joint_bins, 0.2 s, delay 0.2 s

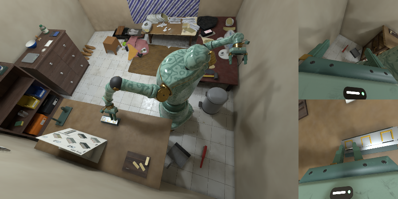R joints 52 140 -147 96 41 56 -136, -95 -644 64, 44 -34 -83, -77 -61 -16, 27. L joints -41 33 90 125 -83 106 -75, 249 449 221, 69 -58 -44, -59 -80 14, 110. Torso joints 230. Base. Camera 513 -500 1141, -45 18 -87, 59 79 -14

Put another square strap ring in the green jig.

130 128 127 127 128 127 127 50 128 128 128 128 128 128 128 255 128 128 128 128
